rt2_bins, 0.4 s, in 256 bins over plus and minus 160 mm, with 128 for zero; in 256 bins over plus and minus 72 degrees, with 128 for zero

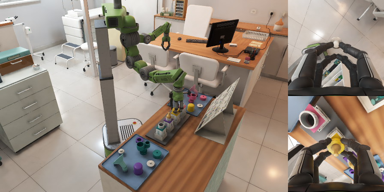R 296 -648 123, 0 0 -100, 0 -100 0, 21, tips 20 -18 145, 18 19 145, -18 19 145, -18 -19 145. L 588 451 122, 0 0 -100, 97 -26 0, 10, tips 19 13 146, 18 -13 146, -18 -4 146, -18 7 146. Base. Camera -158 -1679 952, 19 82 -55, 97 -23 -1

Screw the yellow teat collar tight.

0 128 127 128 128 128 126 255 129 109 140 128 155 147 128 155 147 128 101 146 128 128 128 128 128 128 255 128 128 128 128 128 128 128 128 128 128 128 128 128 128 128
